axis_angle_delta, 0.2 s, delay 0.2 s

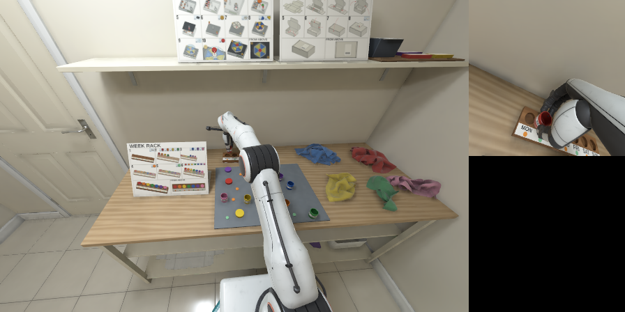R 890 108 112, -1 0 -100, 97 -23 -1, 28, tips 22 42 176, 34 92 178, 9 91 178, -14 60 80, -31 60 72. Base. Camera 28 150 736, 77 -7 -63, -9 -100 0

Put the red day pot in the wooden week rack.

position: 2.3 1.4 -2.2; rotation: 0.25 -0.29 0.92 1.6; gripper: 1.4; thumb: 0.1 1.5 -0.3; index: -0.1 -0.7 -0.2; middle: 0.0 -0.8 -0.2; ring: 0.0 0.0 0.0; little: 0.1 0.0 0.0
base: 0.0 0.0 0.0
